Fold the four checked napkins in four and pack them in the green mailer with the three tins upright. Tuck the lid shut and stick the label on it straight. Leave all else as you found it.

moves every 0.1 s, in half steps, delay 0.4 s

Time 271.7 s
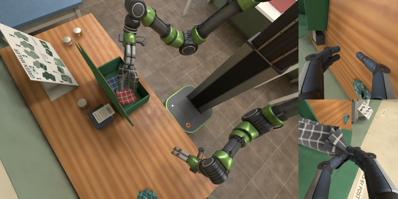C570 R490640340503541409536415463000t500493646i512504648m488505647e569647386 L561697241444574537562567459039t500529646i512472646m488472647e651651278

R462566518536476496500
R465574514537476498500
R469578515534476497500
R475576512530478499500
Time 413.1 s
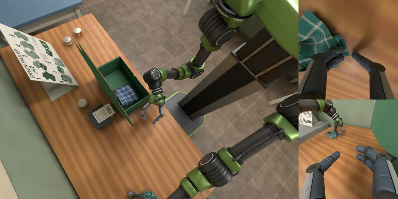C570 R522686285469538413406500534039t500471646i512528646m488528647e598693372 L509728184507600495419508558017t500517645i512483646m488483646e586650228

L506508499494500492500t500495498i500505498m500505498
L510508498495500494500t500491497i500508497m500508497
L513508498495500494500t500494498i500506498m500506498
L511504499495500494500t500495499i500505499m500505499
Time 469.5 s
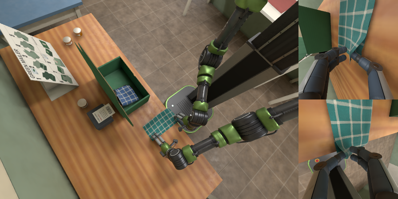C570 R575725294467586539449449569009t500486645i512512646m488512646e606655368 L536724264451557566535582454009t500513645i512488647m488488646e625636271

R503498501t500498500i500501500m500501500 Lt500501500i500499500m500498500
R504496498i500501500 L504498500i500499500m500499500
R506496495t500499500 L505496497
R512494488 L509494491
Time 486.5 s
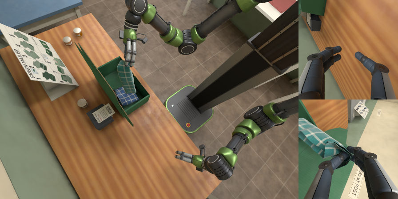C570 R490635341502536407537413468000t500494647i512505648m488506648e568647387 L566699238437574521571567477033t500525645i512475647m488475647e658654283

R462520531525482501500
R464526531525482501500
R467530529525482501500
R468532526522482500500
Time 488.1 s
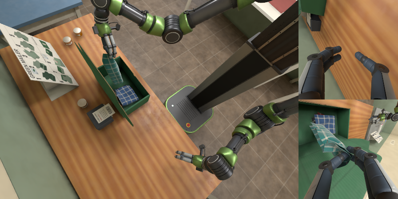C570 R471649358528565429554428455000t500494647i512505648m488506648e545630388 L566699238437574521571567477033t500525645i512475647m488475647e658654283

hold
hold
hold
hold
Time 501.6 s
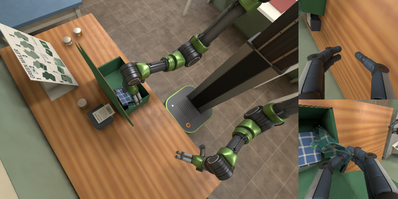C570 R505688311533583455550444434000t500494647i512505648m488506648e571645365 L566699238437574521571567477033t500525645i512475647m488475647e658654283

R498418519476504509500
R501418517474504510500
R502420514473506508500
R507424510474510506500
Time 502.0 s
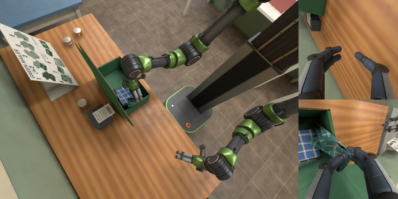C570 R504678313529579446550440438000t500494647i512505648m488506648e572647368 L566699238437574521571567477033t500525645i512475647m488475647e658654283

R511426508474516501500
R516424506474522497500
R520422504472524493500
R525424501471526494500
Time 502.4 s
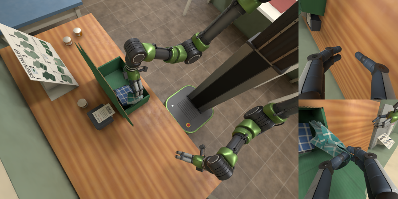C570 R504665315523572434552434446000t500494647i512505648m488506648e574648372 L566699238437574521571567477033t500525645i512475647m488475647e658654283

R530428499470526492500
R534434497468528493500
R536442496468528493500
R538458495468528493500
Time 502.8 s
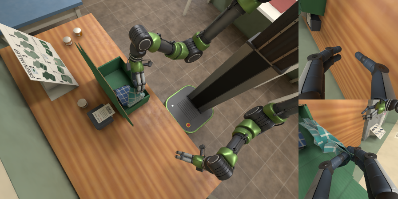C570 R506652315514560421543425450000t500494647i512505648m488506648e576650374 L566699238437574521571567477033t500525645i512475647m488475647e658654283

R539470495468530493500
R544484490476534491500
R553492486485538487500
R562500477492540484500
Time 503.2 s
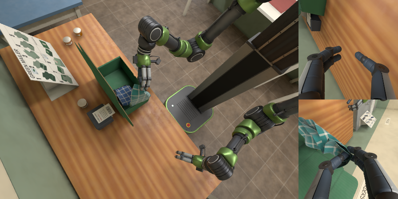C570 R512642314502545411533415458000t500494647i512505648m488506648e583652378 L566699238437574521571567477033t500525645i512475647m488475647e658654283

R572504470496544482500
R579506465496544482500
R584508462495544480500
R587508463495544480500
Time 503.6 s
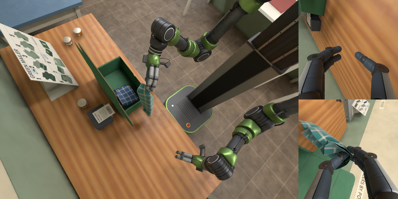C570 R519640312486535408519409463000t500494647i512505648m488505648e596656381 L566699238437574521571567477033t500525645i512475647m488475647e658654283

R586510466496542482500
R581510470497538484500
R575512476496536486500
R567516484498532487500
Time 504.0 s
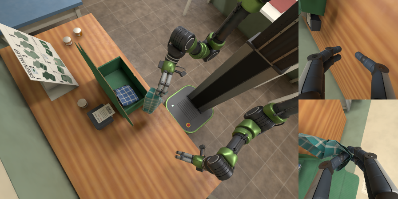C570 R532641305466536413499407462000t500494647i512505648m488505648e608657385 L566699237437574521571567477033t500525645i512475647m488475647e657654283

R564524490500530491500
R562532495503528492500
R561540498504528494500
R560550500504528494500
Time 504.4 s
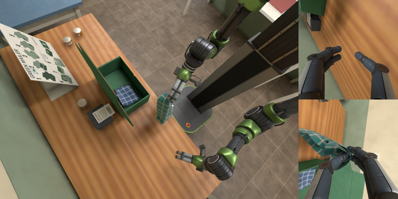C570 R544644301451538422483408466000t500494647i512505648m488505648e615657391 L566699237437574521571567477033t500525645i512475647m488475647e657654283

R558556501504526494500
R556560502504524494500
R553560504504522494500
R548556504502520495500
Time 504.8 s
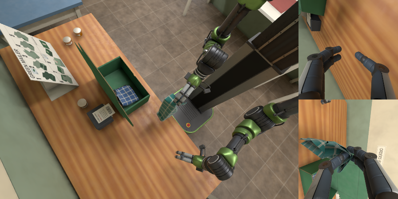C570 R554650300440542431474409468000t500494647i512505648m488505648e617656397 L566699238437574521571567477033t500525645i512475647m488475647e657654282

R544552504502518495500
R537544503501514497500
R529534502501512497500
R519522502
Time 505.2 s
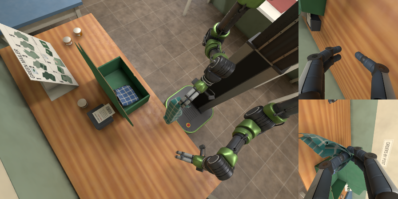C570 R562660301433545441466411470000t500494647i512505648m488505648e616655403 L566699237437574521571567477033t500525645i512475647m488475647e657654282

hold
hold
hold
hold
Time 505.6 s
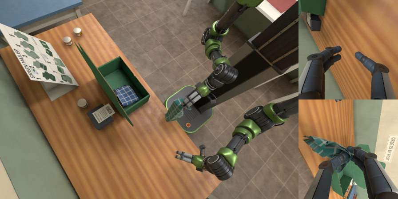C570 R567667301429547447463411472000t500494647i512505648m488505648e615655405 L566699237437574521571567477033t500525645i512475647m488475647e657654282

hold
hold
hold
hold
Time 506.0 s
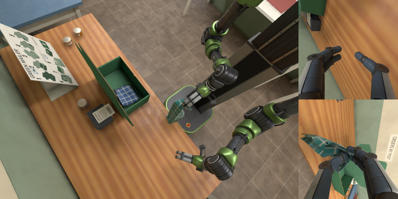C570 R568667301429547447462412472000t500494647i512505648m488505648e614655406 L566699237437574521571567477033t500525645i512475647m488475647e657654282

hold
hold
hold
hold
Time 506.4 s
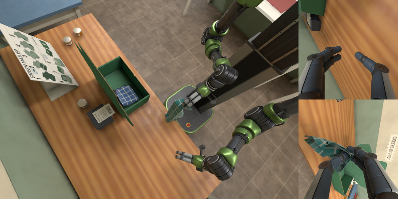C570 R568667301429547447462412472000t500494647i512505648m488505648e614655406 L566699237437574521571567477033t500525645i512475647m488475647e657654282

hold
hold
hold
hold
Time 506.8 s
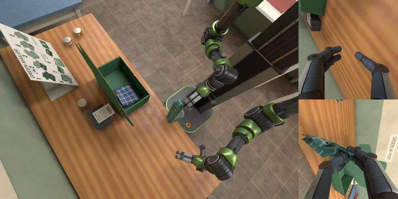C570 R568667301429547447462412472000t500494647i512505648m488505648e614655406 L566699237437574521571567477033t500525645i512475647m488475647e657654282

hold
hold
hold
hold
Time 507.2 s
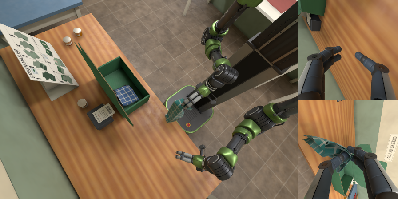C570 R568667301429547447462412472000t500494647i512505648m488505648e614655406 L566699237437574521571567477033t500525645i512475647m488475647e657654282

hold
hold
hold
hold
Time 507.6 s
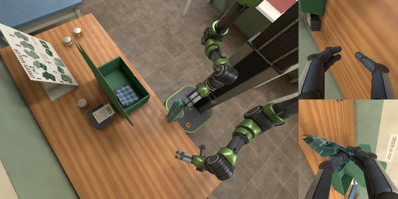C570 R568667301429547447462412472000t500494647i512505648m488505648e614655406 L566699237437574521571567477033t500525645i512475647m488475647e657654282

hold
hold
hold
hold
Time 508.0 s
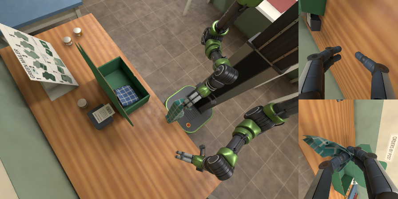C570 R568667301429547447462412472000t500494647i512505648m488505648e614655406 L566699237437574521571567477033t500525645i512475647m488475647e657654282

hold
hold
R509506505502500499500
R518512509503500496500
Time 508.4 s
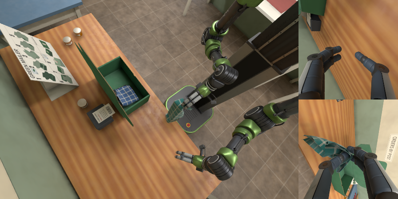C570 R568667301429547447462412472000t500494647i512505648m488505648e614655406 L566699237437574521571567477033t500525645i512475647m488475647e657654282

R527520514505500496500
R532524516506502493500
R537528518506500493500
R537530518506500493500
R537532518506500493500
R532536516505500491500
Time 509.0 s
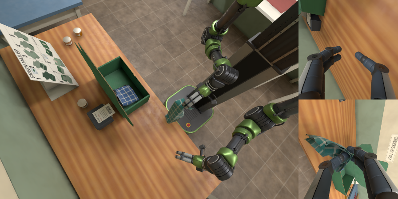C570 R570669302430549448461413471000t500494647i512505648m488505648e614655407 L566699237437574521571567477033t500525645i512475647m488475647e657654282

R526538512505500491500
R518540509506500493500
R512546506504500494500
R505552502505500496500
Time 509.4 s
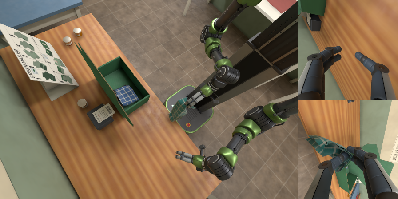C570 R576675305432553450457416468000t500494647i512505648m488505648e613654410 L566699238437574521571567477033t500525645i512475647m488475647e657654282

R500560500503500496500
R497564499503500496500
R496568497
R495568498503500496500
